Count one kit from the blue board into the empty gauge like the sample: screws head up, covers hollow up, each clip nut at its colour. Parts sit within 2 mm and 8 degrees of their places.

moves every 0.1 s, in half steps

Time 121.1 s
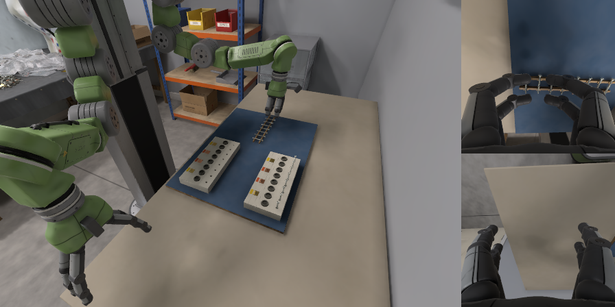C541 R438608300516598492544500590126t518426647i518574647m482574647r482426647e408574374 L542620451496600494462493408021t518518630i518482631m482482631r482518631e473564482

L529522531500514496500
L515516514499506497500
L504504506
hold
hold
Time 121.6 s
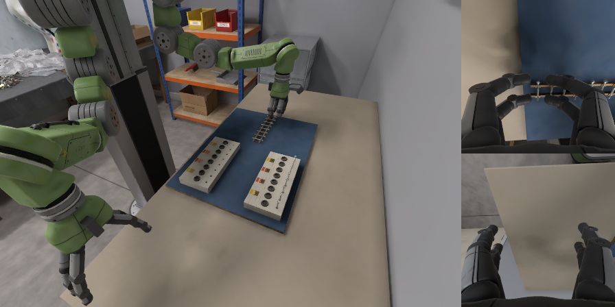C541 R438608300516598492544500590126t518426647i518574647m482574647r482426647e408574374 L547623455497600494456493411021t518518630i518482631m482482631r482518631e475565482

hold
hold
L500508500t500495500i500505500m500505500r500495500
L499516497
L498518499t500495500i500505500m500505500r500495500
L499514502t500501500i500501499m500501499r500499499
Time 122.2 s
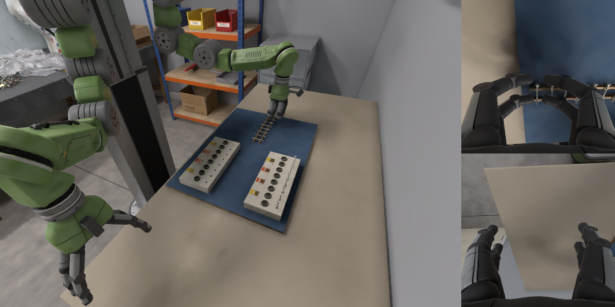C541 R438608300516598492544500590126t518426647i518574647m482574647r482426647e408574374 L547626455497600494456493411012t518514630i518486631m482487631r482514631e475566482

L501508503t500499499i500504498m500504498r500496498
L499502502t500501500i500501500m500501500r500499500
Lt500499499i500503499m500503499r500497499
Lt500499501i500500501m500499501r500500501
Lt500499500i500501500m500502500r500498500
Lt500498501i500501501m500501501r500499501
Lt500495501i500504501m500504501r500496501
